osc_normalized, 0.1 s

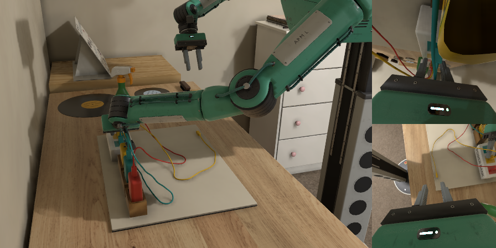R 417 -232 242, -7 55 -83, 99 13 0, 34. L 696 -64 77, 10 -76 -64, 99 13 0, 34. Base. Camera 639 1071 591, -13 -91 -40, -99 15 0

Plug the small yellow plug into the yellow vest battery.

[-0.004, 0.084, -0.062, -0.144, -0.016, 0.000, 0.46, -0.004, 0.030, 0.022, 0.000, 0.000, 0.000, 0.38, 0.000, 0.000, 0.000]
